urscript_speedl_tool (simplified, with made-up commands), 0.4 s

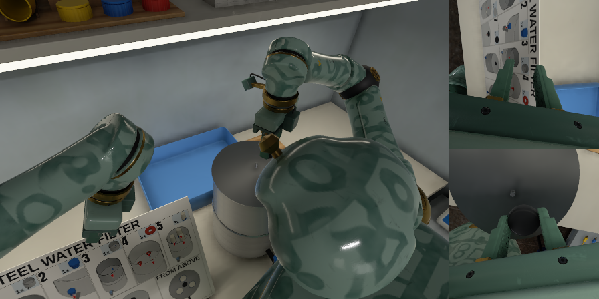R 120 421 450, 1 100 1, 58 -1 82, 38. L -219 430 241, -42 91 -3, -26 -9 96, 28. Base. Camera 784, 2 69 72, 100 -3 0

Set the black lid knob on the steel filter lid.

right: speedl(in_tool([0.022, -0.013, 0.012, 0.00, 0.00, 0.00]), a=5)
right: rq_move(190)
left: speedl(in_tool([0.000, -0.001, 0.000, 0.00, 0.00, 0.00]), a=5)
left: rq_move(190)
set_base([0.000, 0.000, 0.000])
